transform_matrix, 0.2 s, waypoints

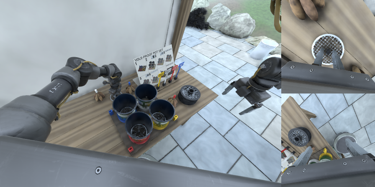R 462 -410 316, 0 0 -100, -94 -34 0, 110. L 618 301 30, 5 15 -99, 95 -32 0, 28. Base. Camera 124 11 752, 60 9 -80, 14 -99 0
right matrix: 0.344 -0.939 0.003 0.462 -0.939 -0.344 0.004 -0.410 -0.003 -0.004 -1.000 0.316; gripper: 0.110
left matrix: 0.321 0.946 0.047 0.618 0.933 -0.325 0.152 0.301 0.159 -0.005 -0.987 0.030; gripper: 0.028
base: 0.000 0.000 0.000

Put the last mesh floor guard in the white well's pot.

right matrix: 0.344 -0.939 0.003 0.461 -0.939 -0.344 0.004 -0.410 -0.003 -0.004 -1.000 0.316
left matrix: 0.321 0.946 0.049 0.618 0.934 -0.325 0.152 0.301 0.160 -0.003 -0.987 0.026; gripper: 0.002
